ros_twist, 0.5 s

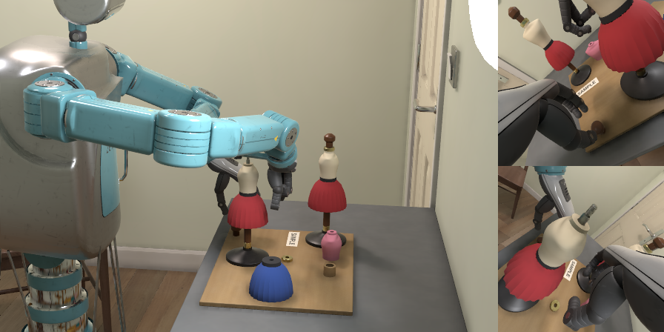R 516 -71 916, 0 0 -100, 25 97 0, 27, tips 16 17 108, 16 74 108, 6 44 74. L 420 74 855, 0 0 -100, -100 -1 0, 35, tips 15 -22 124, 24 -72 125, 6 -72 126. Base. Camera 453 -1709 1504, 0 96 -29, 100 0 1

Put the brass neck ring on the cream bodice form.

right_twist: {linear: {x: 0.036, y: -0.006, z: -0.158}, angular: {x: 0.00, y: 0.00, z: -0.10}}
right_gripper: {position: 0.024}
right_thumb: {thumb_x: 0.001, thumb_y: 0.005, thumb_z: -0.006}
right_index: {index_x: 0.000, index_y: -0.003, index_z: 0.000}
right_middle: {middle_x: 0.000, middle_y: 0.000, middle_z: -0.001}
left_twist: {linear: {x: 0.000, y: 0.000, z: 0.000}, angular: {x: 0.00, y: 0.00, z: 0.00}}
left_gripper: {position: 0.035}
left_thumb: {thumb_x: 0.000, thumb_y: 0.000, thumb_z: 0.000}
left_index: {index_x: 0.000, index_y: 0.000, index_z: 0.000}
left_middle: {middle_x: 0.000, middle_y: 0.000, middle_z: 0.000}
cmd_vel: {linear: {x: 0.000, y: 0.000}, angular: {z: 0.000}}
